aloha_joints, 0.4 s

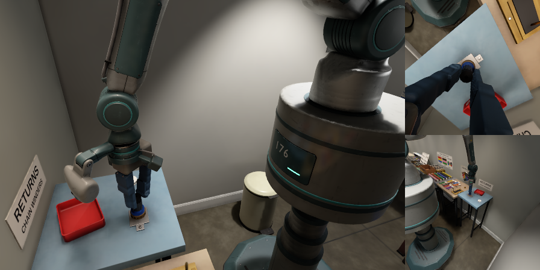R joints 9 56 103 -1 20 48, 555 -83 68, 0 -1 -100, 83 56 0, 24. Torso joints 247. Base. Camera 580 373 496, -36 -80 -49, -92 40 3
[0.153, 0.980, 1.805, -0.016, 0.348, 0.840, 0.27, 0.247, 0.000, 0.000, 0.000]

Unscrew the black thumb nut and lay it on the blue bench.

[0.143, 0.970, 1.834, -0.021, 0.339, -0.056, 0.13, 0.247, 0.000, 0.000, 0.000]
